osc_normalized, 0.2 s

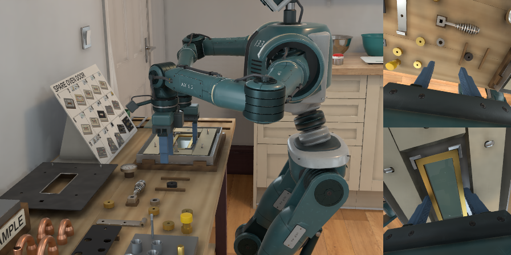R 369 -46 46, 1 0 -100, 100 -8 1, 70. L 373 337 128, 0 0 -100, -8 -100 0, 53. Base. Camera 213 1561 558, 7 -96 -28, -100 -7 -2

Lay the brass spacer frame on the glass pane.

[0.000, 0.000, -0.017, 0.000, 0.000, 0.000, -0.11, 0.000, 0.000, 0.000, 0.000, 0.000, 0.000, 0.03, 0.000, 0.000, 0.000]
